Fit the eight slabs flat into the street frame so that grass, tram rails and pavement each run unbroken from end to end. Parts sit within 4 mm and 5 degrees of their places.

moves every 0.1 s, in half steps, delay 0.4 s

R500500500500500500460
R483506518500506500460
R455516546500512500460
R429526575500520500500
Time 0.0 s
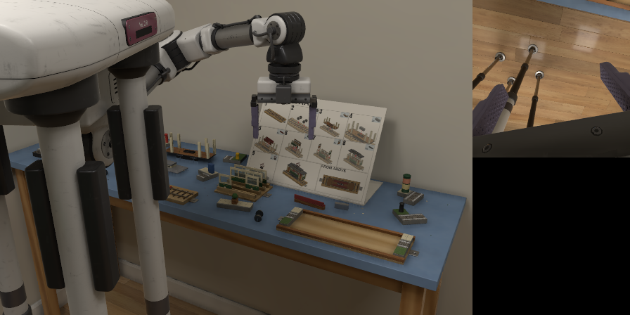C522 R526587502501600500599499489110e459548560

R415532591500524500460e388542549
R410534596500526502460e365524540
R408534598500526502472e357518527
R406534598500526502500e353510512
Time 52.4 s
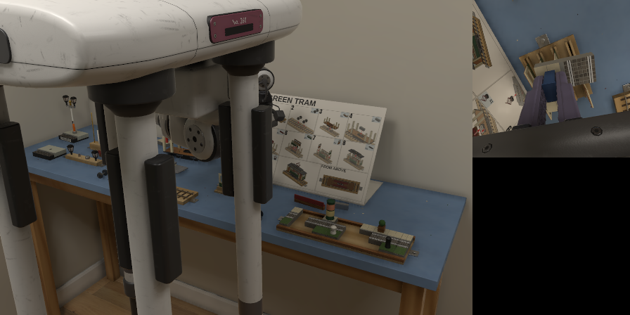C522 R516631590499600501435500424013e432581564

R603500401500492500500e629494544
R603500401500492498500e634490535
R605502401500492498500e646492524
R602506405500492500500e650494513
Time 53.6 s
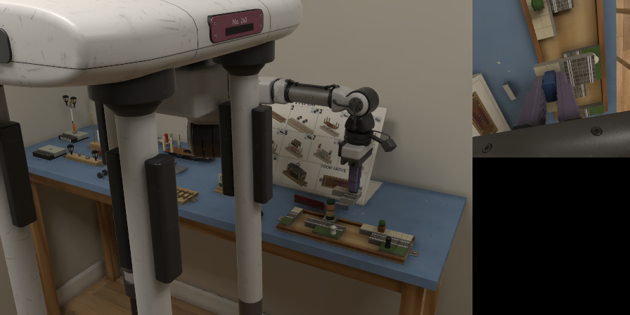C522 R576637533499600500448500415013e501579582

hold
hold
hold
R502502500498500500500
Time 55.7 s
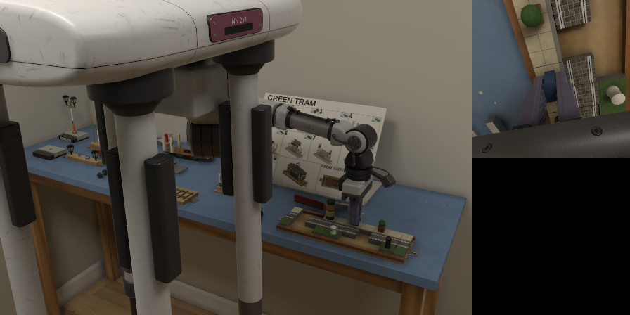C522 R578658532502600500449501414013e501591582

hold
hold
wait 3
R500462500
R498424502500500500514
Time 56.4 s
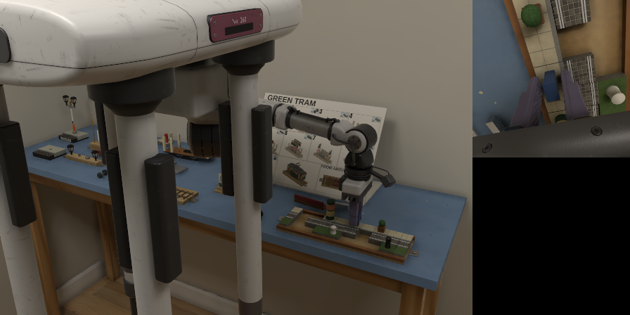C522 R578658532502600500449501414024e501591582

R486400510
R466406524500502500500e454450508
R435432547e412460508
R406460566500504502500e374476503
R386484577499504504500e350494493
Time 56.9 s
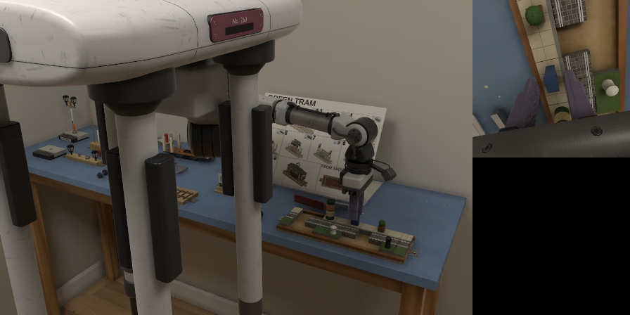C522 R578651532502600500449501414037e501588582

R382492580499504504500e341500480
R380498580500504502500e340502462
R382500578500504502500e351502451
R387500569e366502445
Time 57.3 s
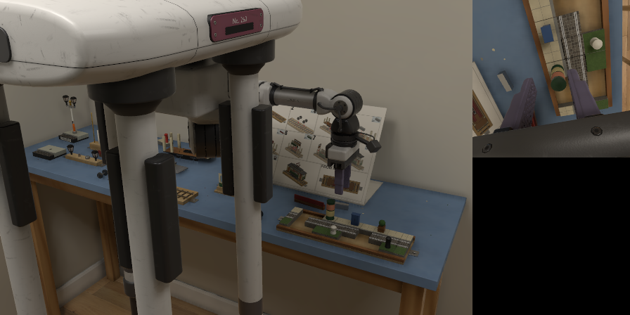C522 R566637540502600500447501415038e485580583

R403500557500502502500e393500445
R439500532500502502500
R476502513
hold
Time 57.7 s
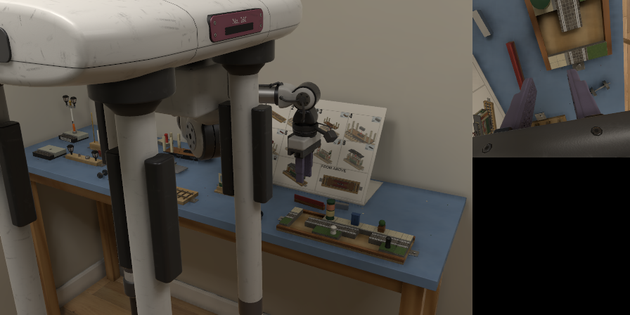C522 R545636555502600500445501416038e453581577

hold
hold
B500501500
B502505500
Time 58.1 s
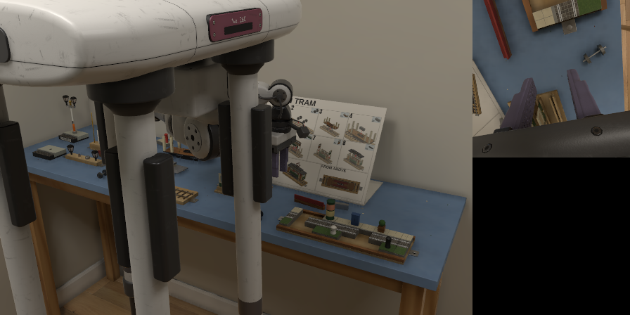C522 R529636564500600500444500417038e438581569

B504510500
B507516500
B509521500
B512526500
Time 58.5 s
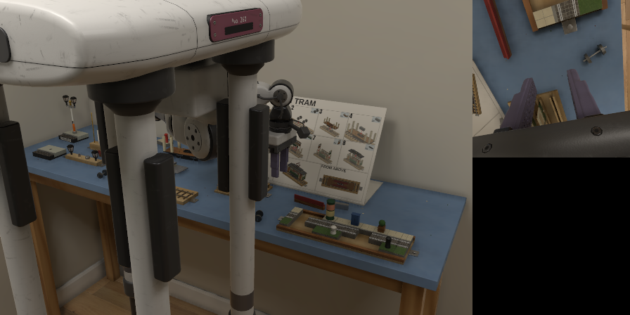C522 R529636564500600500444500417038e439581569

B513530500
B515534500
B516538500
B518541500
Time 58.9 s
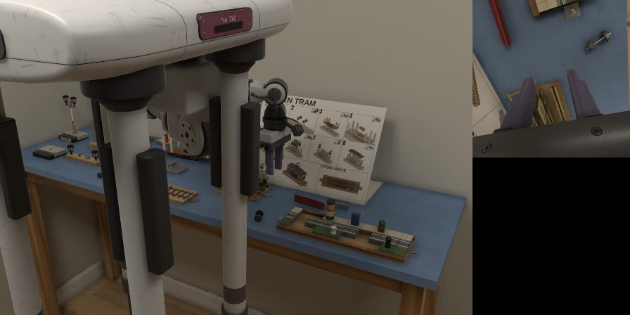C522 R525636569500600500444500417038e435581574

B519544500
B520545500
B520546500
B520547500
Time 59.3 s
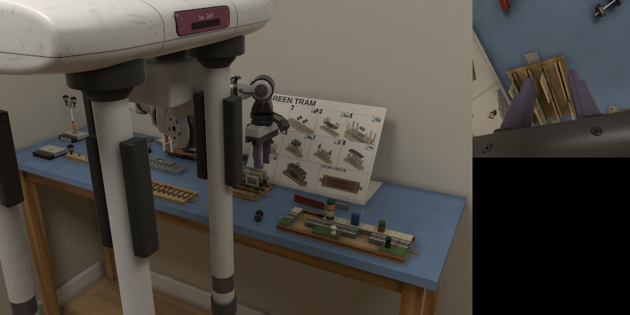C522 R516636583500600500444500417038e427581586

B520547500
B520546500
B519544500
B518542500
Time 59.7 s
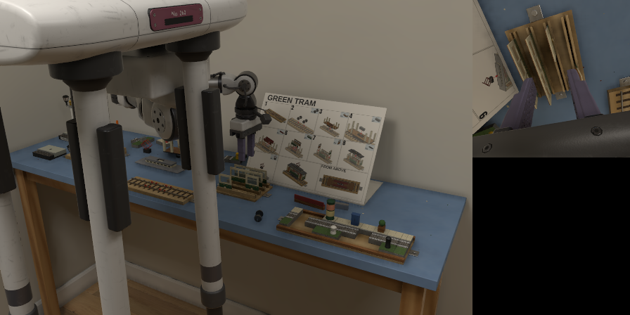C522 R504636599500600500444500417038e416581601

B517539500
B516536500
B514533500
B512528500
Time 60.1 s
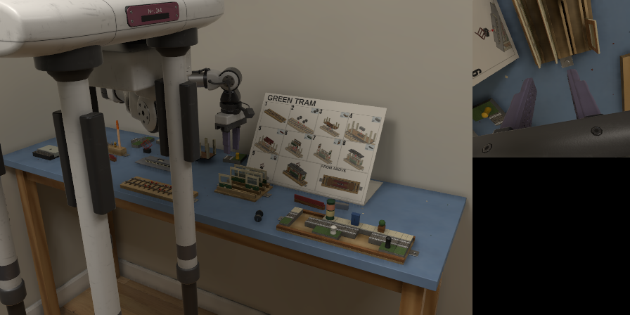C522 R493636615500600500444500417038e404581618

B510523500
B508518500
B506513500
B503507500
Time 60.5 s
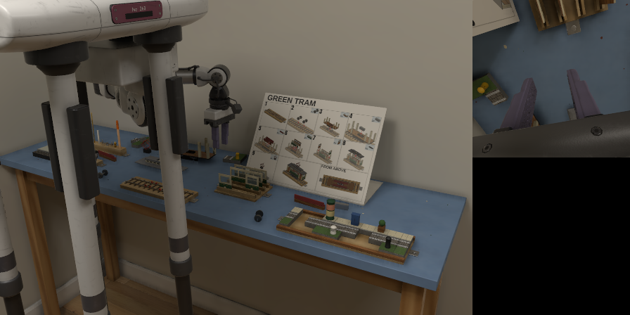C522 R484636627500600500444500417038e394581631

hold
hold
hold
hold
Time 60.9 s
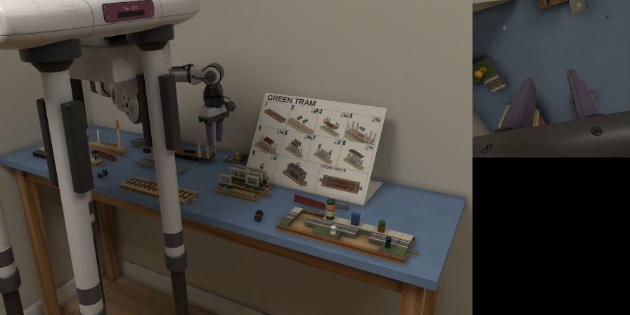C522 R479636633500600500444500417038e390581638

hold
R523502536
R550506574
R572510605e571500540
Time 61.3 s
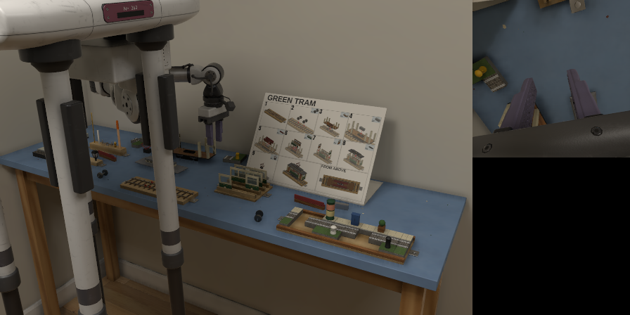C522 R479636633500600500444500417038e389581638

R577510612500502500500e577498539
R574508609e580502533
R563508596e569502528
R540506560
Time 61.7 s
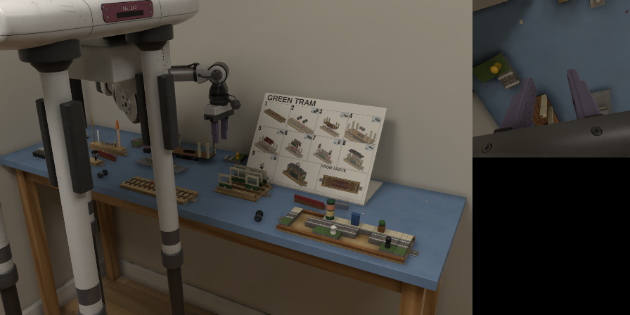C522 R484637640500600500444500417038e394581641

hold
hold
hold
hold
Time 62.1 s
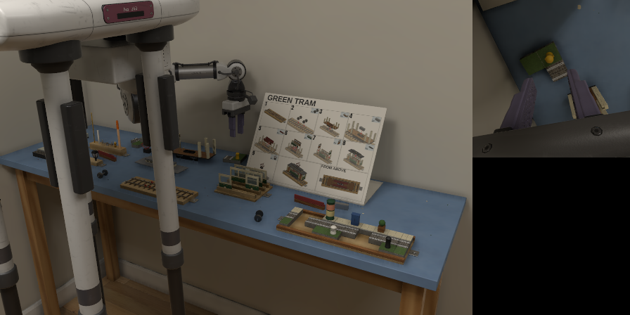C522 R499639663499600499443499418038e409582648

hold
R497508495500470500500
R495514491502438500500
R495522491502420500500
R497522494500418500500e492514497
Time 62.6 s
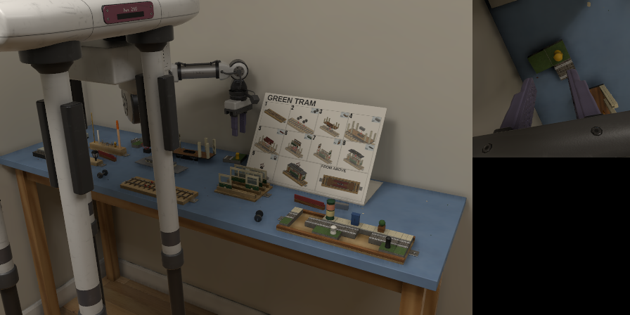C522 R500639664500600500443499418038e411581648

R497524494500418500500e492514497
R497524495500418500500e494512497
R499526496500420500500e498518498
R500522498500418500500e502512500
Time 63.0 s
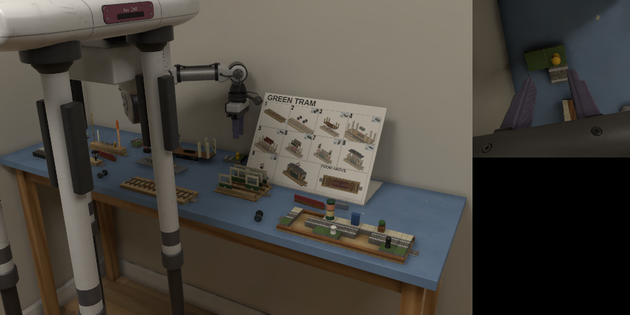C522 R499641662500600500473500404038e410584648

R498524498500418502500
R498526498500422502500
R500530500500434500500
R500540500502450500490
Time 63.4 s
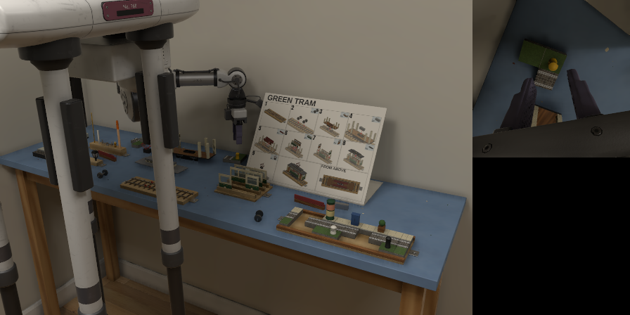C522 R498646661500600500522500402038e409586647

R498548500502472500500
R500550500500490500500
R500536500
hold
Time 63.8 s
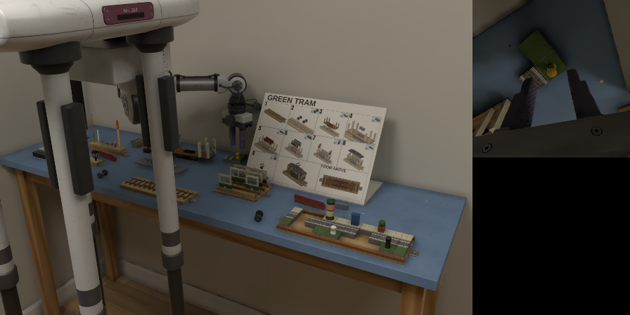C522 R499651661500600500573500431038e409590647

hold
hold
hold
hold
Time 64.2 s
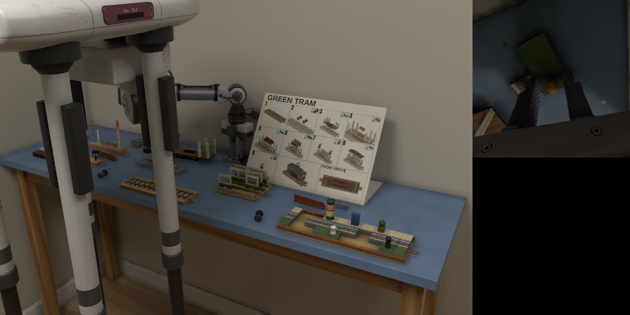C522 R498660661500600500581500441028e409596647

R500458500500500500510e498474502
R500416500e499450506
R500388500e499440506
R500400498e499454504
R500432500e502466502
